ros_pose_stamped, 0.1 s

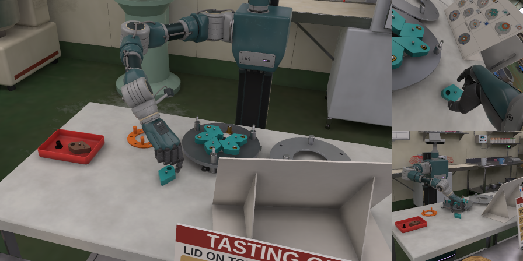R 657 -142 46, 0 0 -100, 46 89 0, 38, tips 15 10 124, 15 83 125, 6 44 75, -10 40 66, -21 39 60. Base. Camera 1509 176 718, -82 -23 -52, -28 96 2
pose: {position: {x: 0.6570, y: -0.1418, z: 0.0460}, orientation: {x: 0.237, y: 0.972, z: 0.000, w: 0.001}}
gripper: {position: 0.0379}
thumb: {thumb_x: 0.0151, thumb_y: 0.0105, thumb_z: 0.1242}
index: {index_x: 0.0151, index_y: 0.0831, index_z: 0.1252}
middle: {middle_x: 0.0060, middle_y: 0.0437, middle_z: 0.0745}
ring: {ring_x: -0.0100, ring_y: 0.0402, ring_z: 0.0662}
little: {little_x: -0.0214, little_y: 0.0386, little_z: 0.0598}
base: {forward: 0.0000, left: 0.0000, turn_left: 0.000}

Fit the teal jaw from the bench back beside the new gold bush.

pose: {position: {x: 0.6569, y: -0.1409, z: 0.0403}, orientation: {x: 0.245, y: 0.970, z: 0.001, w: 0.001}}
gripper: {position: 0.0377}
thumb: {thumb_x: 0.0150, thumb_y: 0.0107, thumb_z: 0.1243}
index: {index_x: 0.0150, index_y: 0.0833, index_z: 0.1252}
middle: {middle_x: 0.0060, middle_y: 0.0430, middle_z: 0.0740}
ring: {ring_x: -0.0100, ring_y: 0.0403, ring_z: 0.0665}
little: {little_x: -0.0212, little_y: 0.0386, little_z: 0.0597}
base: {forward: 0.0000, left: 0.0001, turn_left: 0.000}
